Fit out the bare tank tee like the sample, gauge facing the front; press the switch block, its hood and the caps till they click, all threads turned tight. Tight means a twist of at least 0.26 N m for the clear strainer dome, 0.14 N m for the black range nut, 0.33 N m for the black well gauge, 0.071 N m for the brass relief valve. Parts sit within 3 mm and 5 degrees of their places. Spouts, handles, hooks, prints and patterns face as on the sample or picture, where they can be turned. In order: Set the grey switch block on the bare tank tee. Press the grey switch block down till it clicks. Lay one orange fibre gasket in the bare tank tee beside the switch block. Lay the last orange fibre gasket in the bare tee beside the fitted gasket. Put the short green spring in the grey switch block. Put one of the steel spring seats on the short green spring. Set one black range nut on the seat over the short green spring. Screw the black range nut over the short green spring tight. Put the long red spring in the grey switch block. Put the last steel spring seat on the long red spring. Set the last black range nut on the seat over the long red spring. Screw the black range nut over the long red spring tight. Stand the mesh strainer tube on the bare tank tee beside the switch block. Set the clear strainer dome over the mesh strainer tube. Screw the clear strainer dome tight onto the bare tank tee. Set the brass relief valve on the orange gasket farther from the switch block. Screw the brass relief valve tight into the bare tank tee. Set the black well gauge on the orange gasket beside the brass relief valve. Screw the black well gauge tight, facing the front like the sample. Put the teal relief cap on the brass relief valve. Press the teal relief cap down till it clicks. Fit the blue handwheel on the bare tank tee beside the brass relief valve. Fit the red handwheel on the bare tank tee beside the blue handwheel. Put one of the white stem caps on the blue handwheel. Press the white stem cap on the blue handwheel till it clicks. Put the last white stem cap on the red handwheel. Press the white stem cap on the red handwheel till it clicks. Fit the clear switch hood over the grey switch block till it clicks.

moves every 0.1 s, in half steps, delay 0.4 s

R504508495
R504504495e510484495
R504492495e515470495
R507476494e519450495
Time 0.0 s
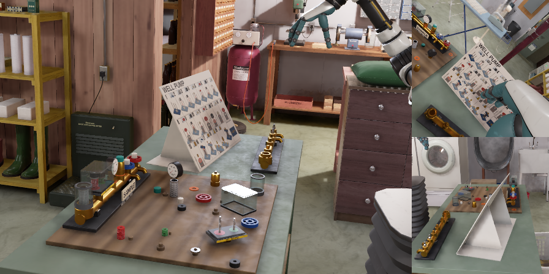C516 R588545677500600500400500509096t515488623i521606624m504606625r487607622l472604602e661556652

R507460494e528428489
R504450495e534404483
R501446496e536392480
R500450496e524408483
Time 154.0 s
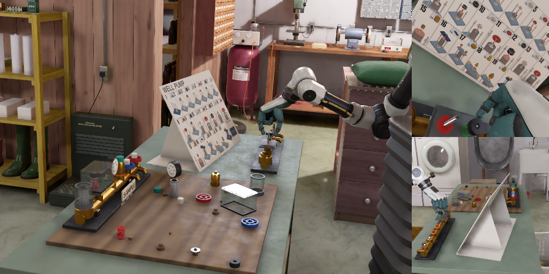C516 R563625695501600501411500546016t515525624i515569625m506543573r490540563l479539557e659609683

R498500499498406499500
R498500499498406499500
R498500499497402501500
R499500497499398502500
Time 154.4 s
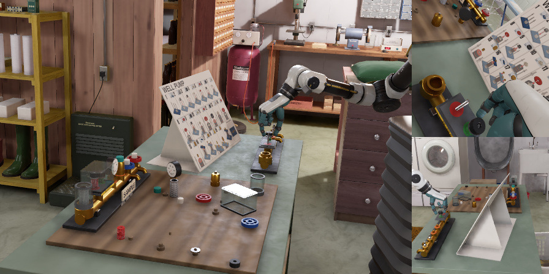C516 R564625694501600501406501467015t515526625i515569625m507543574r490540566l479539559e665592705

R499500497500394500500
R501500498500398500500
R500500494500428500500
hold
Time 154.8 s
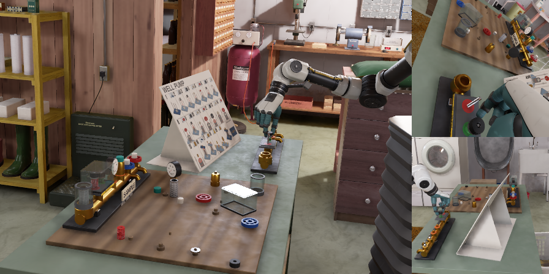C516 R563625695500600501446501416015t515526625i515569625m507543574r490540566l479539559e654589706

hold
R506502502501500498500
R504502501
hold
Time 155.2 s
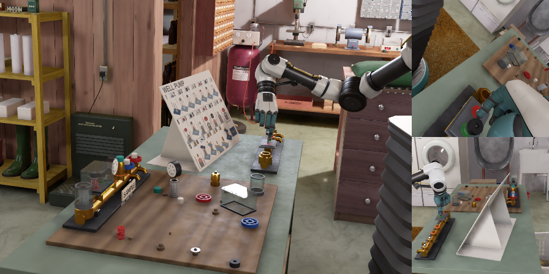C516 R563625694499600500502500400015t515526625i515568625m507543574r490540566l479539559e634590695

hold
Rt500506500i500496500
R501500498
R501500498502502501500t500506500i500495500
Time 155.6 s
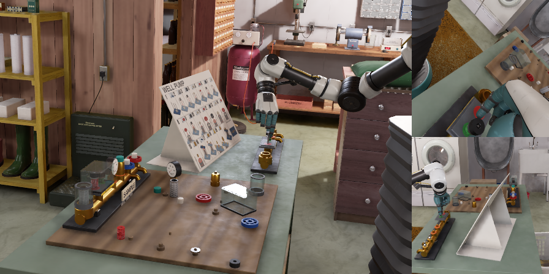C516 R563625694500600500503500400015t515526625i515568625m507543574r490540566l479539559e633589694

R501500498500510500500t500501499i500495500
R503500497500546500500i500495500
R503502499500586500500t501509497i501494498
R503500499502606501500t502525492i503480492m500500498r500500498l500500498
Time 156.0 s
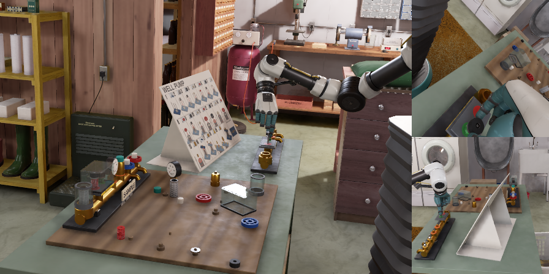C516 R563625694500600500503500400009t515530625i516565625m507543574r490540566l479539559e633590694

R503500499499606502500t504537484i506468483m500500497r500500497l501500497
R501500496499594502500t506539481i508463480m500500497
R500500494499584502500m500500497r500500497l501501497
R500500496499576502500m500500497r500500497
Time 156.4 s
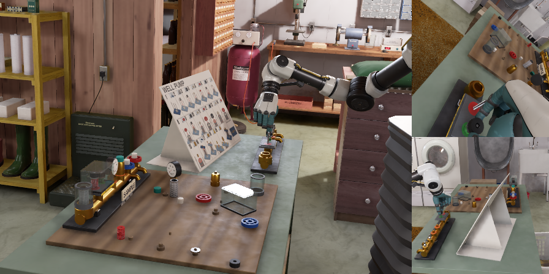C516 R563625695501600501464501407007t515531624i516563625m507543574r490540566l479539559e642590700

R500500496499574502500m500500497l500500498
R500500496499572502500m500500497r500500497l500500498
R500500496502572501500
R498500495502574501500m500500497r500501497l500501498
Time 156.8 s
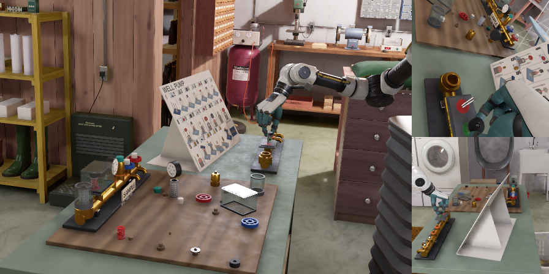C516 R563625695501600501419501441005t514533624i515562625m507543571r490540563l479539556e660588708

R498500495502574501500
R500500496500574500500m500500497r500501498l500501498
R499500497500574500500
R497500497500574500500
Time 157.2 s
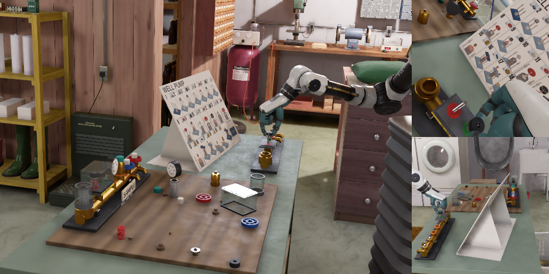C516 R564625695501600500400501493004t514533624i515562625m507544567r490540559l479540553e666594704

R499500497503574499500t508538481m500501499r499501499l500501499
R499500497503574499500
R497500497501572498500
R497500497500574500500
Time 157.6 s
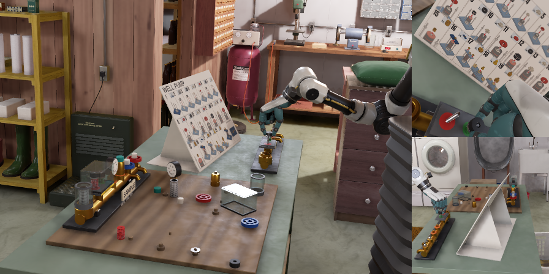C516 R564625695500600499410501543005t513533624i515562625m507544564r490541557l478541551e662607688

R499500497502574501500
R499500497503574499500
R497500497501572498500
R497498497500554500500
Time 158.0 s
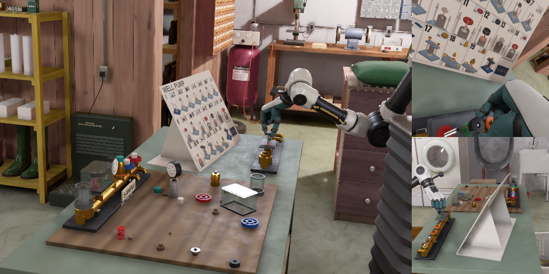C516 R564625694500600499442501581005t514533624i515562625m507545563r490542556l478542551e651613669

hold
hold
hold
Rt505526489i505475489r500501500
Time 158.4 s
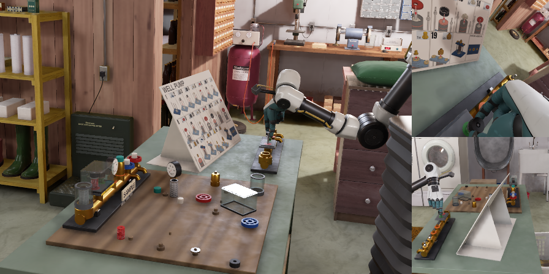C516 R564625694500600499487501599005t514533624i515562625m507545563r490542556l478542551e640612658

Rt501506498i501494498r500501500
R499498497500492500500t500498500i500501500r500499500
R499498497500478500500t500497500i500503500r500499500
R500500500500446500500t500492500i500505500m500500501r500499501l500500501
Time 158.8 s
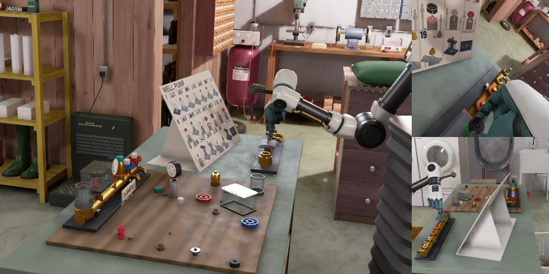C516 R564625694500600499493501600005t514533624i515562625m507545563r490542556l478542551e638611657

R501502498501414498500t501493500i500506500m500500504r500500503l500498503
R503502499500396500500t501495500i500503500m500498507r500499504l501497504
R503500499500392500500t501499500i500499500m499498508r500499507l500499504
R503500499499390502500i500499500m499500506l501500503
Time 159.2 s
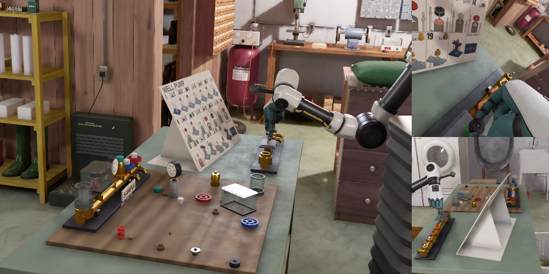C516 R563625694500600499487501599009t513530624i515565625m507545563r490542556l478542550e639612658

R501500496499390502500i500499500r500500504l500500502
R500502494500392500500m500500502r500500502l500500502
R500502494498392499500m500500502r500500502l500500502
R500500496498398499500
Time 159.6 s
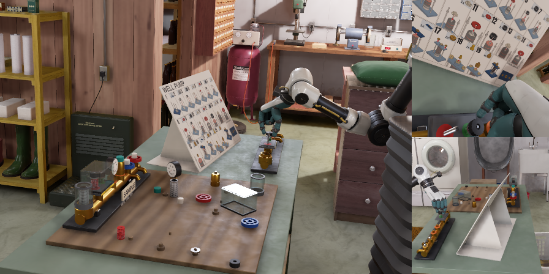C516 R563625695501600500429501571017t514524624i515569625m507543569r490541561l478539554e653613672

R499500497497404501500l501500502
R498500499497406501500
R498500499497404501500
R498500499498404499500l500499501
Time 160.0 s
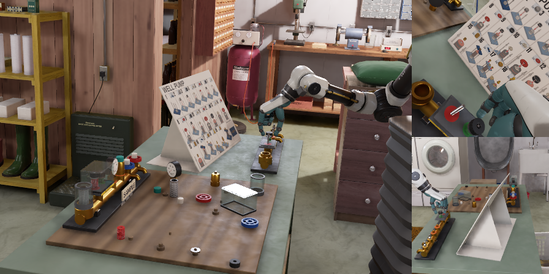C516 R563625694501600501400501494016t515525624i515569625m506543573r490540565l478540558e664599699

R498500499500400500500
R499500497500396500500
R501500498500392500500
R501500496500406500500
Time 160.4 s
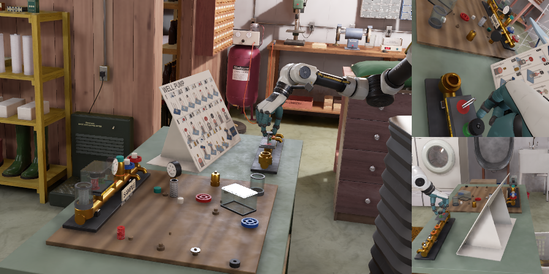C516 R563625694500600501425501434016t515525624i515569625m506543574r490541566l479540559e660588708

R502500494500446500500t500501500
R503502497501480498500
hold
hold
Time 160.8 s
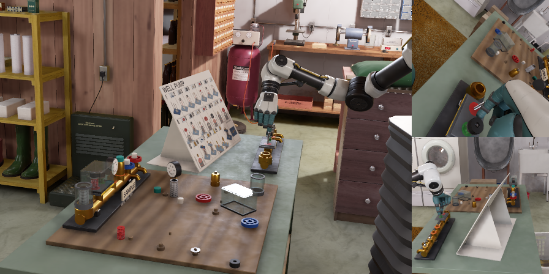C516 R563625695500600500487500401016t515525624i515568625m506543574r490541566l478539560e641590699

hold
hold
Rt500504500i500495500
hold
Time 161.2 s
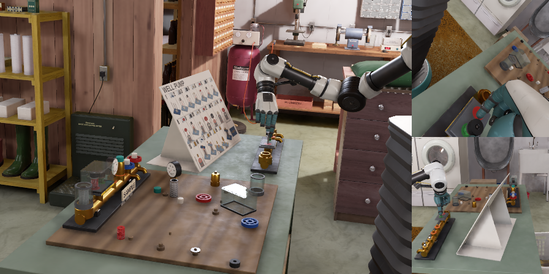C516 R563625694500600500503500400015t515525624i515568625m506543574r490541566l478539560e633590694

Rt500504500i500495500
R502502501t500504500i500495500
Rt500499500i500495500
R501500498500506500500t501505499i501493498
R501500498502530501500t502520493i504479491m500500498r500500498l501501498
